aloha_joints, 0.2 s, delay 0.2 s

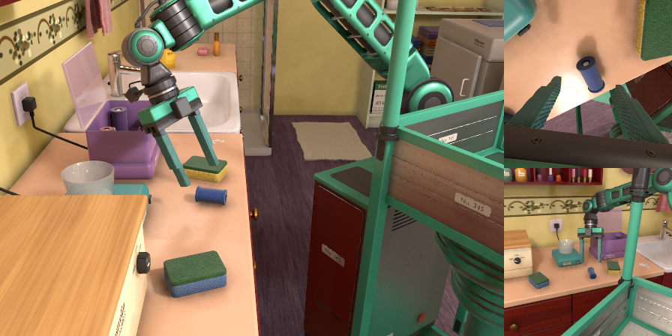R joints -63 41 21 80 -5 79 -111, 336 541 78, -30 -26 -92, 33 -93 16, 80. Camera -490 962 530, 75 -50 -43, -55 -83 2
[-1.106, 0.713, 0.360, 1.403, -0.095, 1.377, -1.941, 0.63]

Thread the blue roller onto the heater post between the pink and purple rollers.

[-1.051, 0.841, 0.423, 1.247, -0.240, 1.552, -2.084, 0.63]
